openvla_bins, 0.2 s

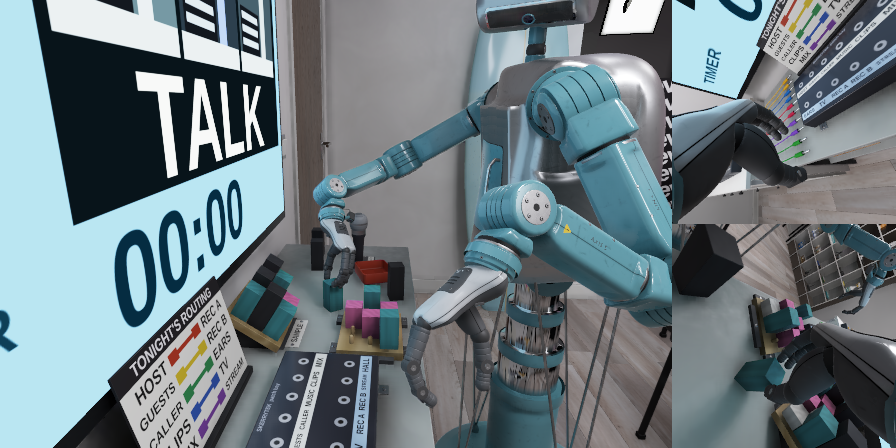R -6 130 1034, -28 96 9, 49 22 -84, 39, tips 15 20 125, 21 74 126, 4 74 125. L 137 187 501, 11 99 -7, 96 -9 27, 58, tips 15 -10 124, 21 -83 125, 4 -84 125. Base. Camera 482, -1 -96 -27

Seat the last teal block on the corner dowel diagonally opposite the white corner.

128 135 130 129 128 129 45 128 133 128 128 119 128 128 121 128 128 128 128 128 128 128 155 128 128 128 128 128 128 128 128 128 128 128 128
